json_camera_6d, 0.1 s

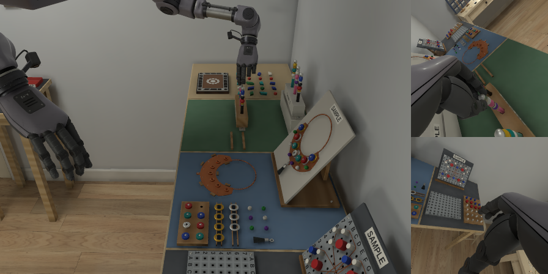R -270 35 684, 1 83 55, 87 26 -42, 96, tips 15 -12 123, 26 105 124, 5 106 125, -16 106 122, -40 102 103. L 142 -222 1455, 1 83 55, 20 -54 82, 3, tips 13 -37 124, 21 -58 126, 5 -52 123, -12 -43 56, -28 -40 51. Base. Camera 777, -1 -83 -55
{"right": {"position": [-0.270, 0.035, 0.684], "rotation": [0.494, -0.485, 0.721, 0.869, 0.264, -0.418], "gripper": 0.096, "thumb": [0.015, -0.012, 0.123], "index": [0.026, 0.105, 0.124], "middle": [0.005, 0.106, 0.125], "ring": [-0.016, 0.106, 0.122], "little": [-0.040, 0.102, 0.103]}, "left": {"position": [0.142, -0.222, 1.455], "rotation": [-0.979, -0.102, 0.175, 0.202, -0.542, 0.816], "gripper": 0.003, "thumb": [0.013, -0.037, 0.124], "index": [0.021, -0.058, 0.126], "middle": [0.005, -0.052, 0.123], "ring": [-0.012, -0.043, 0.056], "little": [-0.028, -0.040, 0.051]}, "base": [0.000, 0.000, 0.000]}

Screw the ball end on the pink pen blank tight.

{"right": {"position": [-0.270, 0.035, 0.684], "rotation": [0.494, -0.485, 0.721, 0.869, 0.264, -0.418], "gripper": 0.096, "thumb": [0.015, -0.012, 0.123], "index": [0.026, 0.105, 0.124], "middle": [0.005, 0.106, 0.125], "ring": [-0.016, 0.106, 0.122], "little": [-0.040, 0.102, 0.103]}, "left": {"position": [0.142, -0.223, 1.456], "rotation": [-0.979, -0.102, 0.176, 0.202, -0.542, 0.815], "gripper": 0.000, "thumb": [0.016, -0.055, 0.117], "index": [0.020, -0.042, 0.119], "middle": [0.005, -0.051, 0.123], "ring": [-0.012, -0.042, 0.056], "little": [-0.027, -0.039, 0.051]}, "base": [0.000, 0.000, 0.000]}
